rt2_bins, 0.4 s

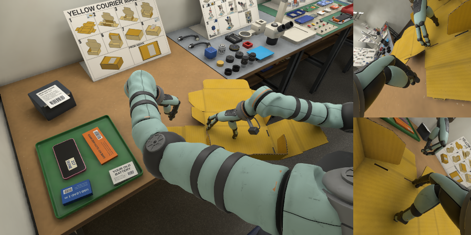R 468 16 13, 2 1 -100, 87 49 2, 81, tips 15 -6 103, 18 90 104, 3 90 105. L 598 144 53, 0 0 -100, -2 100 0, 0, tips 11 -46 100, 17 -34 102, 3 -39 104. Base. Camera 117 458 647, 57 -40 -72, -57 -82 0

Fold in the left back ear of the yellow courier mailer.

0 128 128 128 128 128 128 1 128 128 128 128 128 128 128 128 128 131 113 143 93 91 88 246 124 165 147 131 101 140 127 107 135 128 128 128
